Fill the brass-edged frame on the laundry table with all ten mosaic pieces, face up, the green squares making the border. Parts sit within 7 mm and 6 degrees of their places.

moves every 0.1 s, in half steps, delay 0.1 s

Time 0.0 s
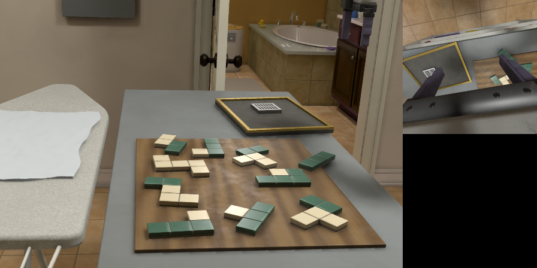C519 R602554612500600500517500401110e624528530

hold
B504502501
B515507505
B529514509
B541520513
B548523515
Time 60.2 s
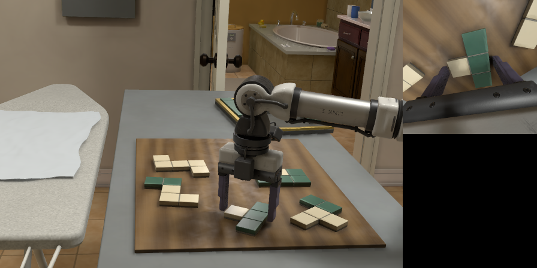C519 R525620485501600500591499459079e614567471

hold
hold
R500488500
R500474502
R502464514500494500500
R503460530500484500500
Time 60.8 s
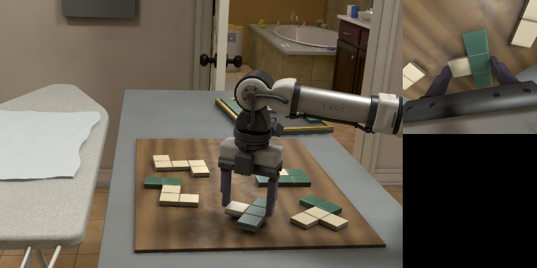C519 R525618485501600500591499459077e614566471

R506464552500476500500
R508472572500470500500
R509478588500468500500e484490509
R511484600500468500500
R513490608502468500500
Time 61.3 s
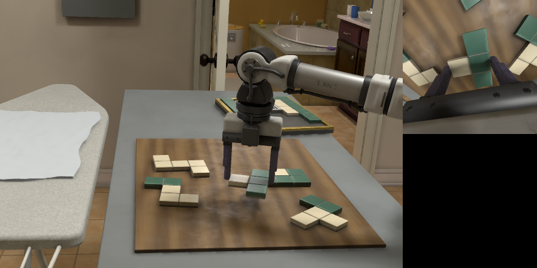C519 R527609503500600500599500484077e612561473

R513494610502468500500
R513496610500468498500
R513498610500466498500
R513500610500466500500
R513500608500468500500
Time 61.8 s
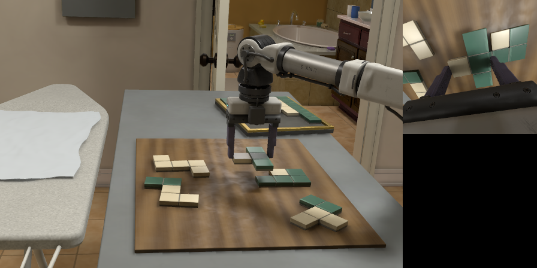C519 R530608531501600500599499512077e603557479

R513500608500468500500
R513500610500466500500
R513498610502466500500
R511498610502468500500
R511498610500468500500
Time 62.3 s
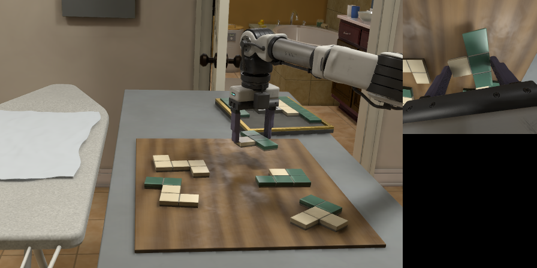C519 R533608564500600500590500544077e589552491

R513498610500466500500
R513498610500466500500
R511498610500468500500
R511500610500468500500
R511498610502468500500
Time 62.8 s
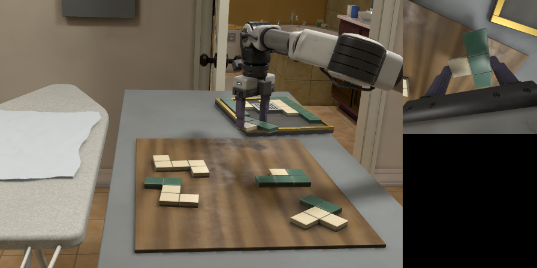C519 R536608595501600499572500570077e575547511

R513498608502468502500e465498587
R513498608500468502500
R513498610500466500500
R511498612502466500500
R511498610502468500500
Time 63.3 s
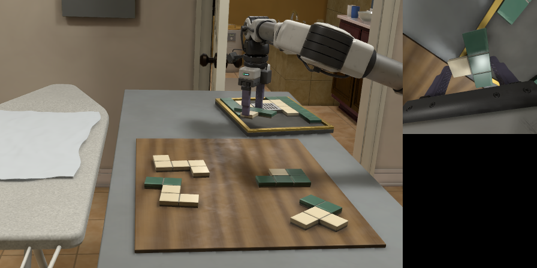C519 R539608625500600500547500589077e566546536

R511498608500468500500
R513498610500468500500
R513500612500468502500
R511500610502468502500
R511500610502468500500
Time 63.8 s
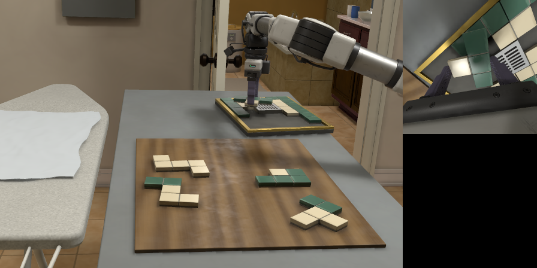C519 R542608656500600499518501598077e565547566

R511504608502468500500
R511508604500468502500
R507512594500468502500
R506514580502468500500
R504518558502474500500
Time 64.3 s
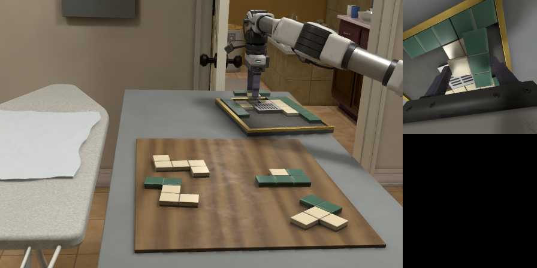C519 R545610683500600499487501599077e574553596

R501518538500480502500
R499510518
hold
R498498500502500500500
hold
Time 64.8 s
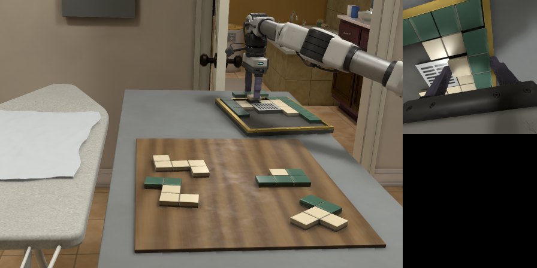C519 R545613690499600500475500597077e580557607

R500500500
R500504498
R500506498
R500508500
R500508500
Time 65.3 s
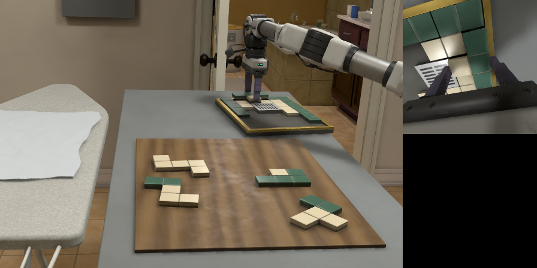C519 R545614690499600500475500597077e579557606

R500508500
R500508500
R500510500
R500508500
R500504500
